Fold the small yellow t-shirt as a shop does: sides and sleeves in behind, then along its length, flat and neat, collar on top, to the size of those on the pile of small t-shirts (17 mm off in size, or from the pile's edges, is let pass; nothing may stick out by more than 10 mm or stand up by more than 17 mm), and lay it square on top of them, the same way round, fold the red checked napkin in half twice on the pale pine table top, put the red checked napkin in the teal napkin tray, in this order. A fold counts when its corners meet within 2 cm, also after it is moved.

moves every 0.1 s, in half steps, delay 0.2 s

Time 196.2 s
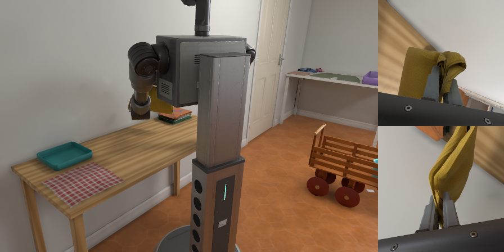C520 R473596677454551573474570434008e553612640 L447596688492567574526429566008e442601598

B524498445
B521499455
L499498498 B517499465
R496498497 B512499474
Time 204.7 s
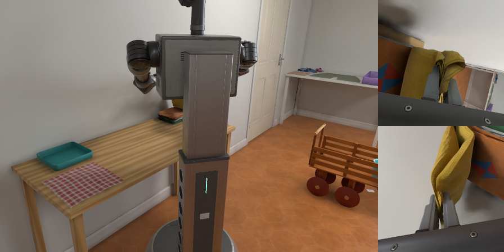C520 R499620739477548585460574447008e581560687 L477620756516562577541425552008e436580644

R493504492 L495504491
R496504493502500499500 L494502494
R497502495 L498500497
hold
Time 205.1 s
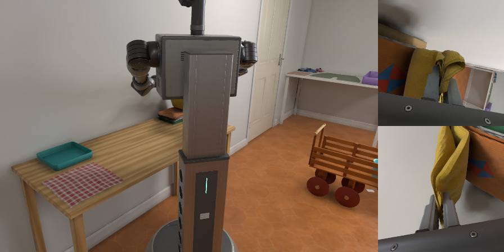C520 R497621737478548585460575448008e579561687 L476622754516562577540425552008e434582642

L500500500
hold
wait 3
R498500497 L498502497502500499500
R497504495502500499500 L496504493
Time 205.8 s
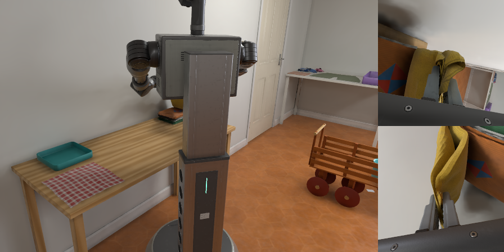C520 R497621737478547585460576448008e578561687 L475622754516562577540425552008e434582642

R492508490 L492508490503500496500
R491510489503500498500 L491510489
R489512483503500498500 L490514485503500498500
R488516482505500497500 L486518483505500497500
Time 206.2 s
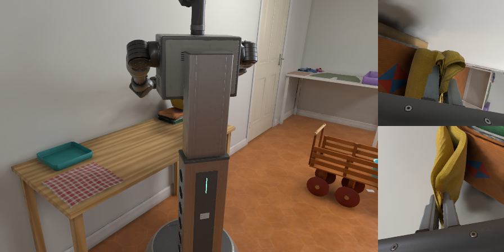C520 R496623735478547586461576449008e576561687 L474623753517560578539423551008e432585640

R485518481505500497500 L485520481507500496500
R485520481507500496500 L484520479506500494500
R485522481507502496500 L486522478506500494500
R484524479505500497500 L485524481506500494500
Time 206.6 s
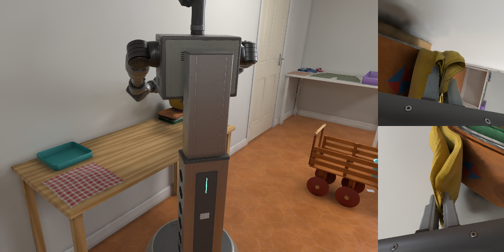C520 R493627732479544588463579452008e570561687 L471627749518557580537420548008e428590635

R486524478504500495500 L485526481505500497500
R488524482504500495500 L488524482505500497500
R488526482505500497500 L488526482505500497500
R486526483507500496500 L488526482507500496500
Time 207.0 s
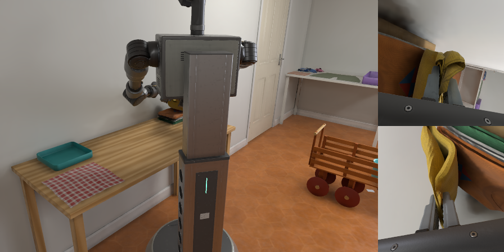C520 R490632728481541589465582455008e563563686 L468632745520554582534418546008e424594630

R485526481507500496500 L486526483507500496500
R486526483504500495500 L486526483506500494500
R488528482504500495500 L489528483504500495500
R490528483504502495500 L489528483505500497500
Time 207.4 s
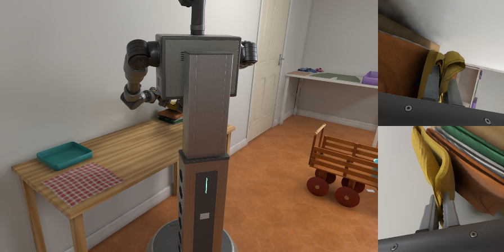C520 R487637724482538591467585458008e555566684 L466638741521550584531415542008e422598625

R489526483505500497500 L489526483505500497500
R490524485505500497500 L490524485505500497500
R490522487505500497500 L491522489505500497500
R492516490 L494518490
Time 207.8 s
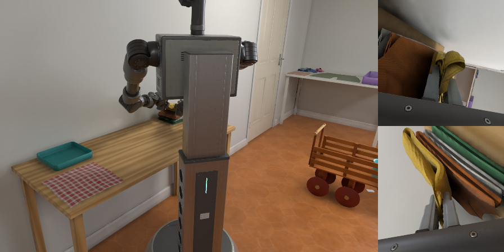C520 R484643721483535592470587461008e549570681 L463643738522546586529413539008e421601621

R496512493502500499500 L495512491503500498500
R497510495 L497508495
R498506497502500499500 L498506497
hold
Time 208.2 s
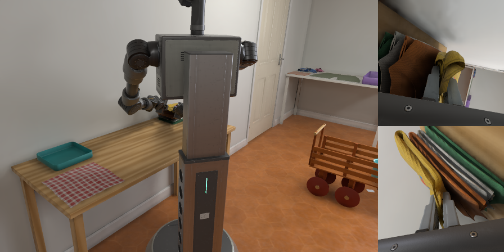C520 R483646719483534593470588463008e547572679 L462646737523544587528412537008e421603619

hold
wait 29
R499500498 L499500498
R498500497501500497500 L496500497502502499500
R497500495 L495500496
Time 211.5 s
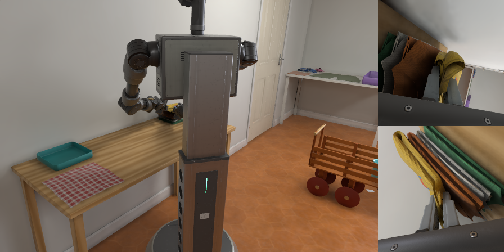C520 R483646719483533593471588463008e546573679 L462646736523544587528412537008e421603619

R496500493503500498500 L494500494503500498500
R496500493503500498500 L494500494503500498500
R496502493 L494500494503500498500
R496502493503500496500 L494498494503500498500
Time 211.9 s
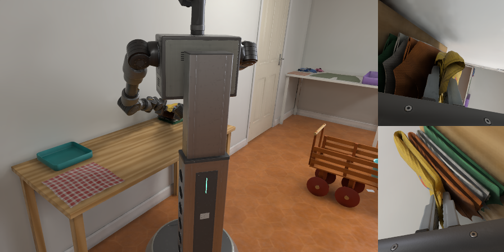C520 R482646718484532593472589464008e545573678 L461647735524543587527411536008e420604618

R496502493 L496500493503500498500
R497500495503500498500 L497500495
R497500495 L498502497502502499500
hold
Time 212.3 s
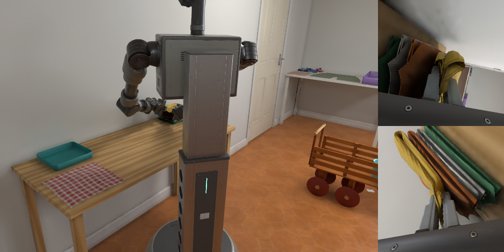C520 R482646717484531594474590465008e543574677 L460647734524540588526410534008e419604616

hold
hold
R500500500
hold
hold
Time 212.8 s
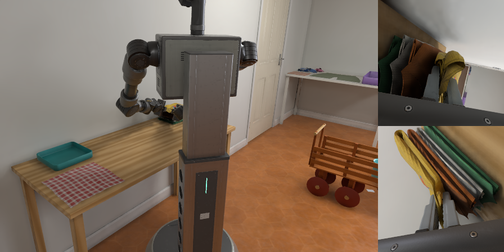C520 R481647717484531594474591466008e543574677 L460647734525540588526409533008e418604616

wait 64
R501496502500500500505 L500496500500500500510
R501494502500500500512 L501494502500500500512
R504492503 L501492502
R503492501500500500512 L501494502500500500506
R502492503 L501492502
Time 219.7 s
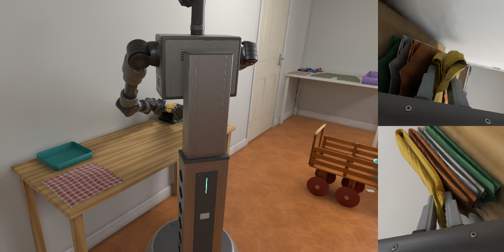C520 R482646717484531594474590466020e543573677 L460646734525540588526410534020e418604616

R501494502500500500504 L502492503500500500504
R501494502 L502494503
L501496502
R499496498 L499498498
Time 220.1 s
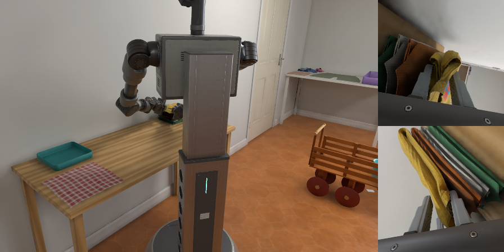C520 R482644717484531594474590466030e544572678 L460645735525540588526410534030e418604617

R497500495 L496498493
R492500490 L494500490
R490502487 L490502487
R489502483 L487502484
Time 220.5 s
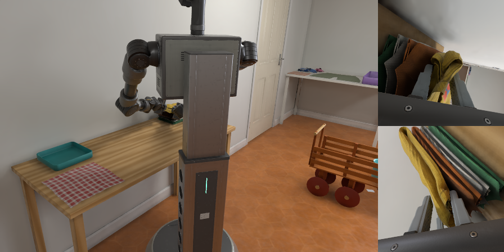C520 R481644716484531594474590466030e544573678 L460644734525540588526410534030e417604616

R485502481 L487502480
R484502479 L486500478
R484502479 L484502479500500500503
R486500478 L484502479
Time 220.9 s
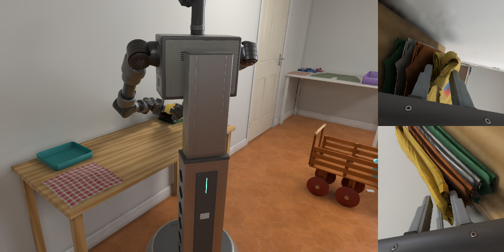C520 R478645713484531594474590466030e541574676 L457645730525540588526410534030e414605612

R483500477500500500503 L484500479
R484500479 L484498479
R484498479 L484498479
R484498479 L484500479
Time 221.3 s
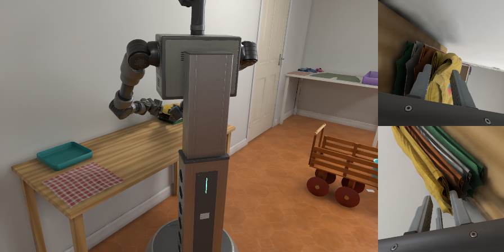C520 R475645708485531594474590466033e538576674 L454645726525540588526410534033e410606608

R483500477 L486500478
R486500478 L484498479
R487498480 L485498481
R486496483 L486498483
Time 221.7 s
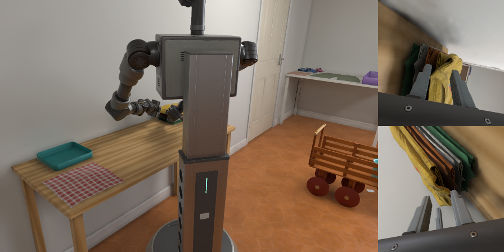C520 R472645704485531594474590466033e536577672 L450645722525540588526410534033e406606604

R488498486 L490498485
R492498490 L494496490
R496498493 L494498494
L498500497
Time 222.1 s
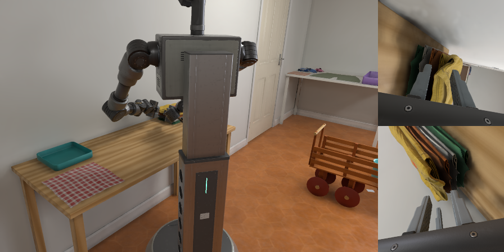C520 R469644701485531594474591466033e534578671 L448644719525540588526410534033e403606601

R499500498
hold
hold
R500494500498502501500 L500498496497498499500
R500490500495502503500 L501496490495496498500
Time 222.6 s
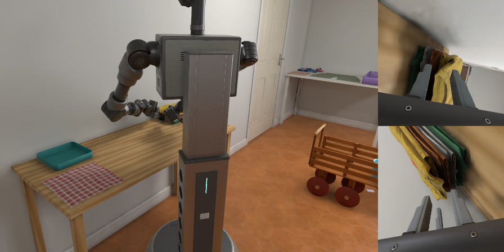C520 R469644701485531594474590466033e534578671 L448644718525540588526410534033e403606600

R500484500493502504500 L500496484492494498500
R500480500491504505500 L503496480488494500500
R500474500488504507500 L502494474486494499500
R500472500484506509500 L501492472484492500500e495502487
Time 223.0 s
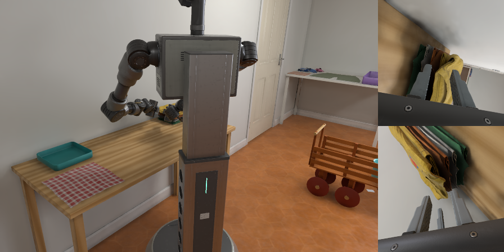C520 R469642701485534593472589463033e536577672 L448644716523544587524411538033e402607599

R501468502483506510500 L499490466481490499500
R500468500481508511500 L505488463478488498500
R502474499479508512500 L504488457474486498500
R502482499477508513500 L503488455473486497500
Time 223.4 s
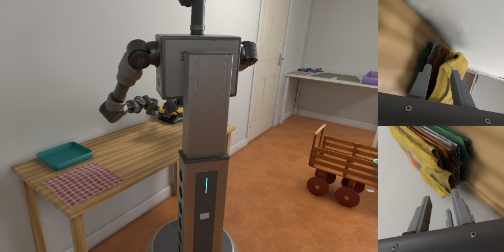C520 R469636701487544589465582455033e543578674 L448642710518554582521416550033e401607596

R504490500478508514500 L502488453473486497500
R505494502478508514500 L504488454473488497500
R509498504479508512500 L506486453472488499500
R514498508479508512500 L504486454472486499500
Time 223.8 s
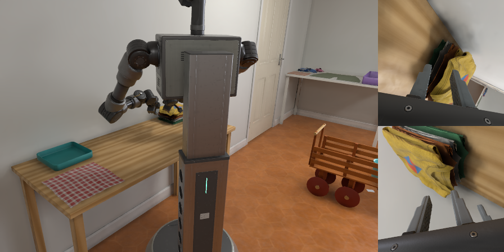C520 R469632701487556582455570445033e551585672 L448640700512568572514427567033e402607596

R515498510481506511500 L504488459476488497500e559512536
R515498510483506511500 L508488466480490497500e521482559
R515498510484506509500 L511486474483492498500e463432589
R512498509488506507500 L508488477484494500500e420386606
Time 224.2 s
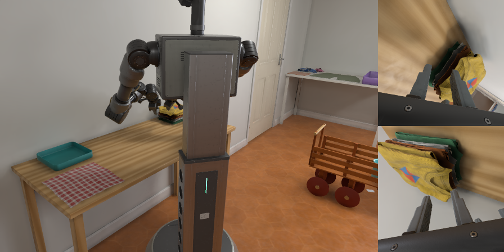C520 R472632702487567573447557438033e558594666 L449637691507579561506439579033e409608603

R512500509488504507500 L494498473481492499500e411364600
R512500509490504508500 L490502469481490499500e437378581
R514498508491504505500 L491500471484492500500e466410558
R509498504495502503500 L497498483488496500500e488452532
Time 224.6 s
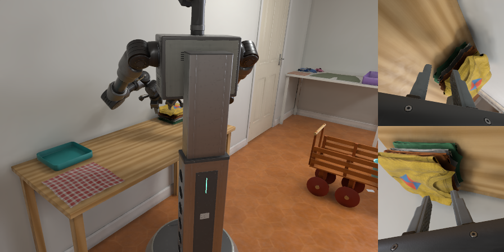C520 R475632704485573567442548434033e560600661 L450635686504585553502447585033e394585621

L497500495
R501498502498500501500 L500500496495500498500e499484510
R512498509491504505500 L504494479487496498500e494442538
R526498518483508510500 L504486461478490498500e495404560
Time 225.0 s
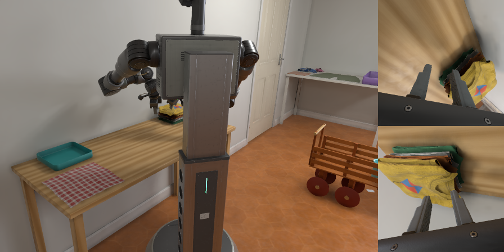C520 R476632705484575564440544434033e561602658 L450634683503588548499452588033e392578626

R537498525479508512500 L503484452474486498500e502396561
R541500528477508513500 L504484450472484499500e508410551
R541500528480510513500 L503484448471486498500e512424539
R543500529479510512500 L501484449471486498500e510434531
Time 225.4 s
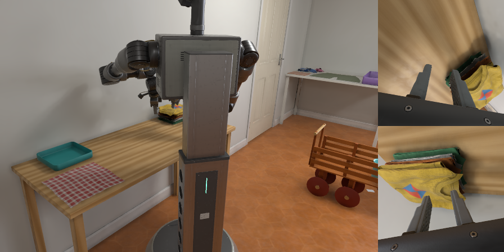C520 R482631709482581555434532432033e559610647 L450632676501594535492465593033e392560637

R544498530479508512500 L502484451474486498500e509444525
R544500530481508511500 L505484456474488498500e512452521
R542500530483508510500 L507486459477490499500e507456517
R537500525486506508500 L506488465480490497500e507460512
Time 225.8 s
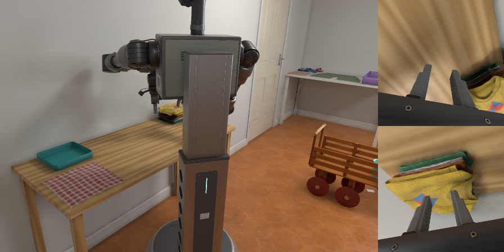C520 R490632715477587543428515432033e550613637 L451629666500598518482482597033e394548642

R530500520488506507500 L504490470483492498500e502468508
R526500518490506506500 L502492474486494499500e504474507
R518498515493504504500 L501494481490496499500e506476506
R516498512495502503500 L502494487493496499500e502484503
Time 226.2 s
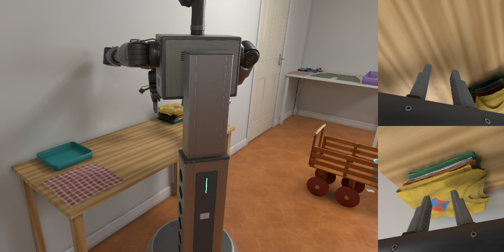C520 R498632719474590535425504434033e543612636 L451627659500600504476496597033e395541644

L502496495e501492502
R503500501 Le501494502
hold
hold
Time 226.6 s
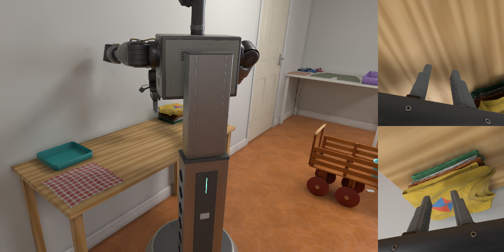C520 R500632721472590532424500435033e541611636 L452626657500600500474500597033e396539644

hold
B501500505
B505500519
L499500498 B510500538
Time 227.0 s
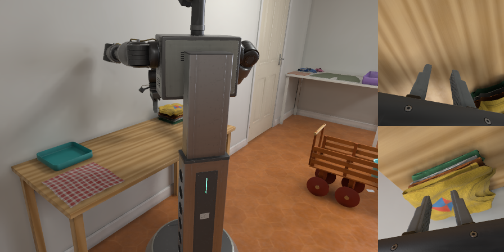C520 R500632721472590533424500435033e541611637 L452626657500600500474500597033e395539644

R494500501 B514501553
R492502502499500498500 B517501561
B517501563
L499500498 B516501559
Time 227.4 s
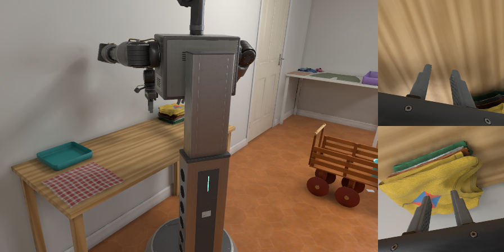C520 R480632723468590529433500426033e528611645 L440626653500600500462500593033e384539632

B513501549
L503498498 B509500533
B504500515
R507498501 L505498502
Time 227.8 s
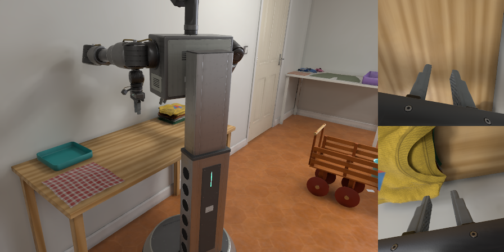C520 R451632722465591523445500416033e514611652 L423626645500600500448500585033e373539617

R507498501
hold
hold
hold
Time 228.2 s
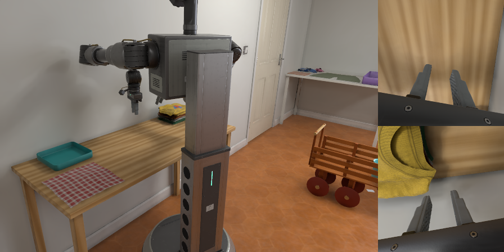C520 R450632721464591523446500416033e514611652 L423626645500600500447500585033e373539617

R500500504
R505500509
R509500516500502500500
R508500518
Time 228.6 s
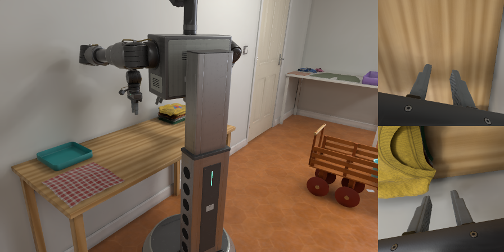C520 R450632722464591523446500416033e514611653 L423626645500600500447500585033e373539617

R506502524500504500500 L500500500
R507506526500504500500
R511508528500504500500
R511508528500504500500
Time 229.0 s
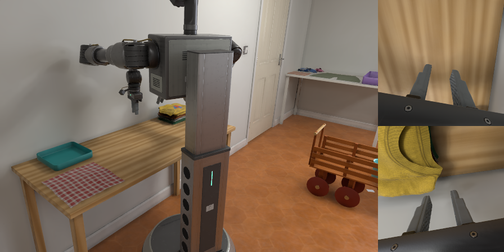C520 R451632726465591523445500417033e514610655 L423626645500600500447500585033e373539617

R508510527500504500500
R507512526500504500500
R505516522500504500500
R504516520500506500500
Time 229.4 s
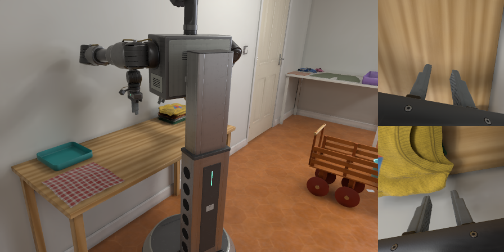C520 R453634732465591524443500418033e514609658 L423626645500600500447500585033e373539617

R504516516
R503516514500504500500
R502522512
R500526512
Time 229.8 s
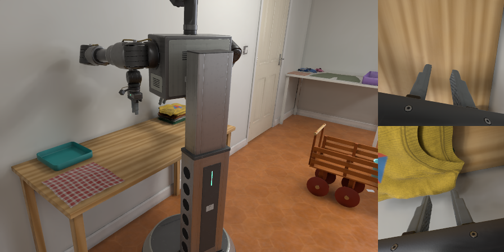C520 R454638736466591525440500420033e515608661 L423626645500600500447500585033e373539617

R500532509
R498534505
R501532502
R500528500
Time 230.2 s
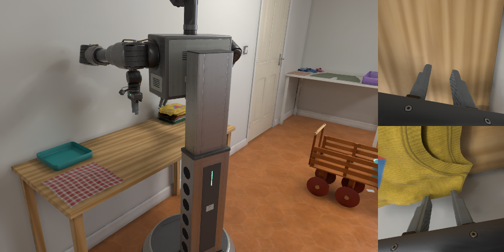C520 R454643738467591525439500421033e516608662 L423626645500600500447500585033e373539617

R500526500
R500522500
R500516500
R500510500
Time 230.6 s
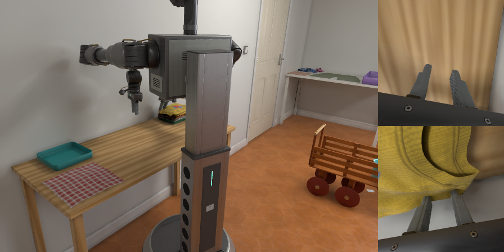C520 R454649738467591525439500421033e517609662 L423626645500600500447500585033e373539617

R500506500
hold
hold
hold
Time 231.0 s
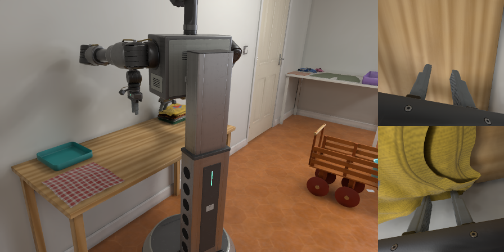C520 R454651738467591525439500421033e518609662 L423626645500600500447500585033e373539617

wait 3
R500502500
R500504500
R500504500
R500504500
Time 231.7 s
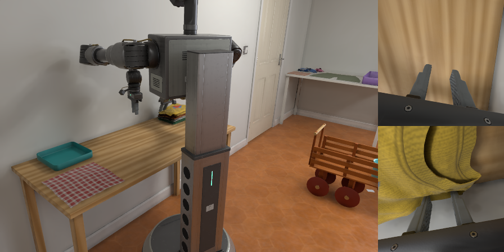C520 R454651738467591525439500421033e518609662 L423626645500600500447500585033e373539617

R500506500
R500506500
R500506500
R500504500
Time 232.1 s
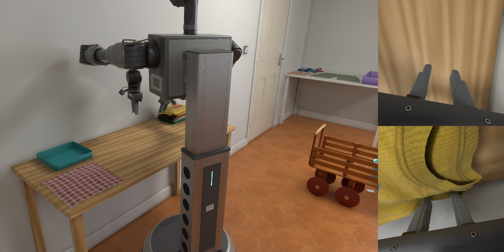C520 R454652738467591525439500421033e518609662 L423626645500600500447500585033e373539617

R500506500
R500506500
hold
hold
